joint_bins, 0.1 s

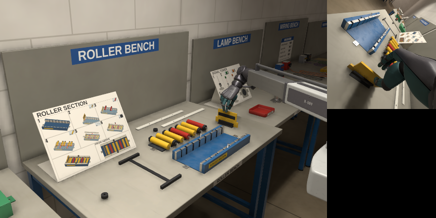R joints 30 88 307 37 -100 -124, 748 -284 106, 19 1 -98, -4 100 0, 32, tips 15 24 122, 24 71 123, 6 71 123, -9 32 78, -18 32 70. Torso joints 694. Base. Camera -115 1110 704, 66 -66 -35, -70 -71 1

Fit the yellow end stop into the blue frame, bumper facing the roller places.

128 126 129 128 130 127 89 128 128 128 128 128 128 128 128 128 128 128 128 128 128 128 128 128 128 128
